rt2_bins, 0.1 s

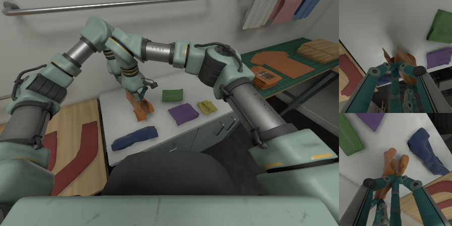R 491 147 593, 12 4 -99, -64 77 -5, 0, tips 0 -12 147, 5 4 147, -5 3 148. L 574 217 594, -6 -13 -99, 64 -76 6, 0, tips 0 11 148, 5 -4 147, -5 -4 148. Base. Head 0 52. Camera 103 2 972, 62 0 -79, 0 -100 0

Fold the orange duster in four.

0 128 128 128 128 128 128 255 128 119 131 139 134 133 116 134 133 128 128 128 128 128 128 225 128 128 128 128 128 128 128 128 128 128 128 128 128 128
